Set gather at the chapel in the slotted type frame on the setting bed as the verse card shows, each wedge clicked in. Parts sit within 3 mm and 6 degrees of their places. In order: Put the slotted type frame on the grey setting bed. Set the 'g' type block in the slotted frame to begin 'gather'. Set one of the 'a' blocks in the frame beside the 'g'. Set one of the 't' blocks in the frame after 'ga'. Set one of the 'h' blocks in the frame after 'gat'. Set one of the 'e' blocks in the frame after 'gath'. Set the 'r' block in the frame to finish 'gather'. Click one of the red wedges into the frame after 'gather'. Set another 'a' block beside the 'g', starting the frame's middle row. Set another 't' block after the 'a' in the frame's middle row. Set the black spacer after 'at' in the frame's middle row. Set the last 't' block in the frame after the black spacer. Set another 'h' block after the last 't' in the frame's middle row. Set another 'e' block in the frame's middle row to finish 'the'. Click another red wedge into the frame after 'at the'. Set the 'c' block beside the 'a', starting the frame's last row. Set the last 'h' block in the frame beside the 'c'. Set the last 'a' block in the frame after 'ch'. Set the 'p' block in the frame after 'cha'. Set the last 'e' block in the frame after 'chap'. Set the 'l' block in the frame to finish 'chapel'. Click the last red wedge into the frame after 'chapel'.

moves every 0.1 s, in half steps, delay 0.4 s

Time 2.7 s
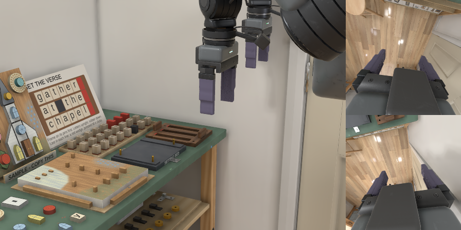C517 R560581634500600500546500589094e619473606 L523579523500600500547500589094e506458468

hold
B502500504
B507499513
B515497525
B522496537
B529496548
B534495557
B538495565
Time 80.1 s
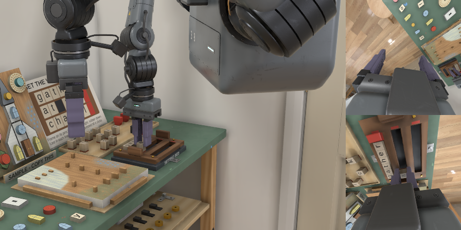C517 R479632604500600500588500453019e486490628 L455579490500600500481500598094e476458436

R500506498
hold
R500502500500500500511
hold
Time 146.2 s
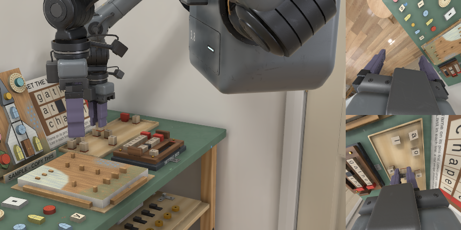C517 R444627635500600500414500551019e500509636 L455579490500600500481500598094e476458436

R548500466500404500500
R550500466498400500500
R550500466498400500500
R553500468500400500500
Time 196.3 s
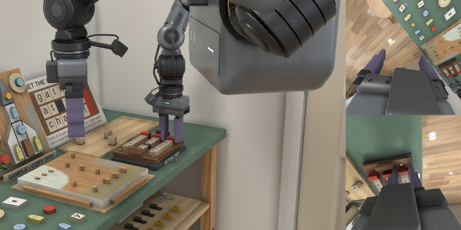C517 R498634619500600500589500454034e525495634 L455579490500600500481500598094e476458436

R476428487500500500540e525458477
R459428477500500498540e514466482
R448438470500500498540
R444448466500500500540
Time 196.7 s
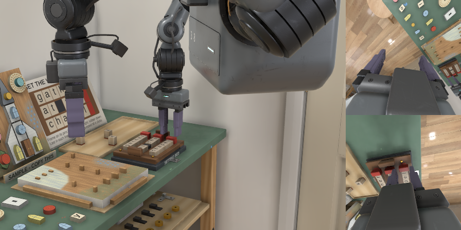C517 R498628619500600500589500454034e529490631 L455579490500600500481500598094e476458436

R450462472500500500533
R461474478
R476486487
R489496495
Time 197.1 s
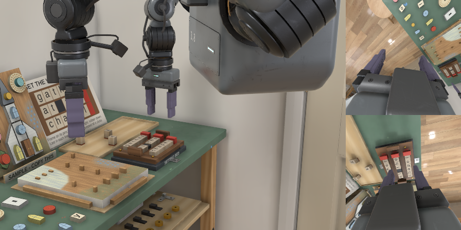C517 R490612615500600500589500454060e533483628 L455579490500600500481500598094e476458436

R498500498
hold
hold
hold
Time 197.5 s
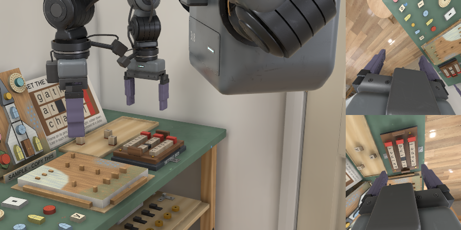C517 R481606610500600500589500454093e530483628 L455579490500600500481500598094e476458436

hold
hold
hold
hold
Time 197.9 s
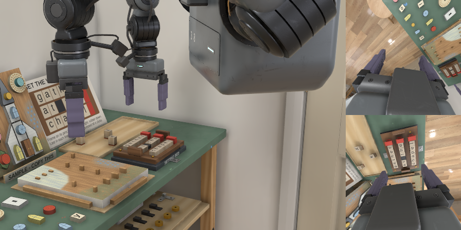C517 R481606610500600500589500454093e530483628 L455579490500600500481500598094e476458436

hold
hold
hold
hold
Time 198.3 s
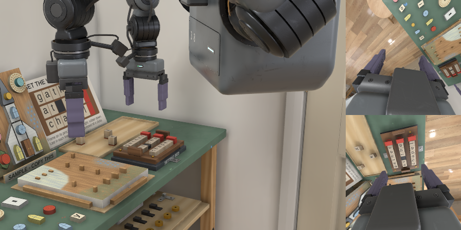C517 R481606610500600500589500454093e530483628 L455579490500600500481500598094e476458436

done
